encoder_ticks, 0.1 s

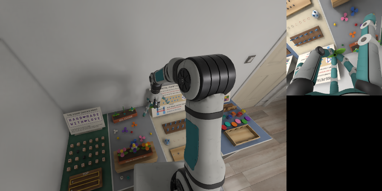R joints -9 24 109 0 47 -19, 559 76 335, 0 0 -100, 88 47 0, 13, tips 0 -14 146, 103 -34 137, 9 12 147, -9 12 146, -101 -33 138. Torso joints 824. Base. Camera 26 181 1009, 69 -4 -73, -5 -100 0
1948,2320,3291,2046,2580,1827,13,0,-14,146,103,-34,137,9,12,147,-9,12,146,-101,-33,138,824,0,0,2048

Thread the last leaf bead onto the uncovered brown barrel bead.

1947,2319,3292,2045,2579,1828,0,0,-9,144,106,-35,135,7,7,144,-9,11,146,-101,-33,138,824,13,-7,2048
